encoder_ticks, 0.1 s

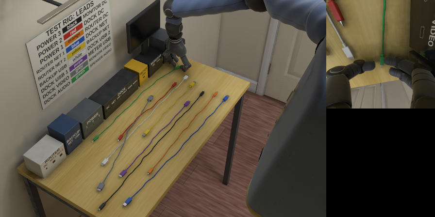R joints 68 43 -97 46 -65 -9 111, 854 -671 15, -1 -20 -98, 96 -28 5, 26, tips 0 -24 158, 15 16 159, -15 32 161. Torso joints 921. Base. Camera -14 811 1370, 39 -61 -69, -84 -55 0
2825,2538,946,2572,1313,1950,3312,26,0,-24,158,15,16,159,-15,32,161,921,0,0,2048

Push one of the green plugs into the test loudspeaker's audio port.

2832,2488,932,2495,1279,1984,3273,32,0,-24,159,15,31,161,-15,29,161,921,0,0,2048
